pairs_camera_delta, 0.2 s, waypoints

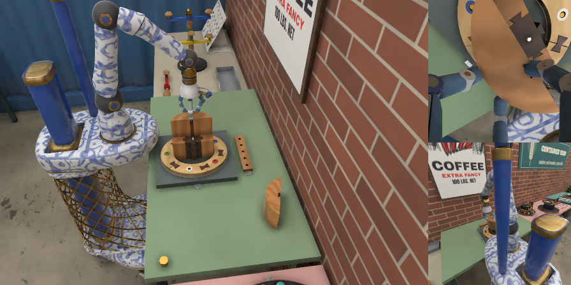R -100 -131 1421, 0 78 62, -85 33 -41, 48, tips 0 -29 145, 36 19 147, -23 14 145. Base. Camera 1068, -2 -74 -67

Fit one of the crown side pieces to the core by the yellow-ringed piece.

position x=+0 y=+20 z=+18 rotation rx=-0.2 ry=+0.0 rz=+0.0 grip=-15 thumb thumb_x=+1 thumb_y=+10 thumb_z=-3 index index_x=-26 index_y=-17 index_z=-11 middle middle_x=+11 middle_y=+3 middle_z=-3 | base forward=+0 left=+0 turn_left=+0.0
